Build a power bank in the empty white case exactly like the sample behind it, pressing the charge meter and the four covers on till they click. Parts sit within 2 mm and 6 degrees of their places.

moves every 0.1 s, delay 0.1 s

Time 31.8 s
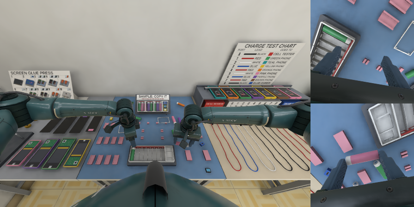C541 R530625314501600501401501511065e604554294 L469625323500600500464500593080e401550298 E500541

R449490491499452500500 L497499558500469500500
R449492491500452500500 L497502558501469500500
R449495492500452500500 L497505557501470500500
R450498491500452500500 L497508553501471500500
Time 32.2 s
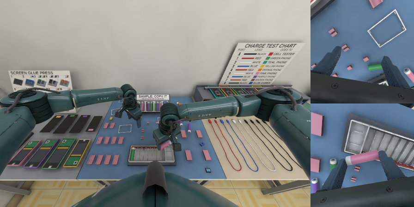C541 R508621310501600501419501442065e584551305 L468625349501600499425501567080e409552303 E500541

R451502491500452501500 L499512544501475500500
R454506492500454501500 L499514532501481500500
R462510493500460500500 L499514519501489500500
R471513495500468500500 L500513508501496500500
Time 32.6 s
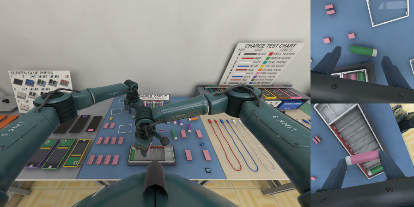C541 R487623306500600500477500403065e563551310 L467631366501600499407501538080e424556307 E500541

R483515497500481501500 L500508502
R493514499500493501500 L500503501501500501500
R499508500
hold
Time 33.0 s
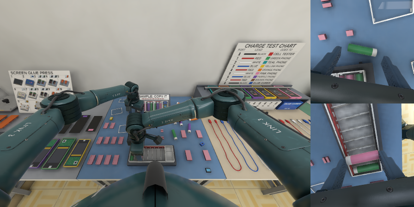C541 R481629305500600500500500400065e554554310 L467633367500600500407500536080e427558307 E500541

hold
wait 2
R500501501 L500502500
R499502501 L500504500
R499504501 L500505500
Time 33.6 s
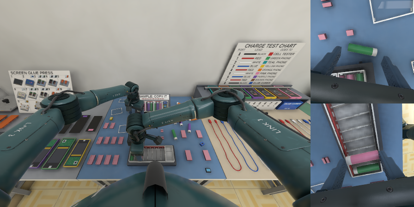C541 R481629305499600500500500400065e554555310 L467634367500600500407500536080e427558307 E500541

R500504500 L500505500
R500504500 L500506500500499500500
R500503500 L499506501
R500504500 L499506501
